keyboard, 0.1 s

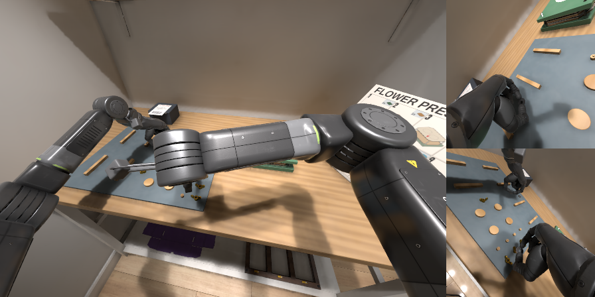R -93 343 256, 0 100 2, -17 -2 99, 5, tips 18 32 106, 18 59 108, 6 45 65, -10 42 58, -22 41 52. L -258 394 495, 1 100 1, -64 2 -77, 6, tips 18 -32 106, 18 -61 108, 6 -44 64, -10 -41 58, -22 -41 52. Base. Head 0 30. Camera 433, 0 65 76, 100 0 0

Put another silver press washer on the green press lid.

R> d9 w10 k1 q1 x5 L> d8 r14 s1 k1 q1 x6
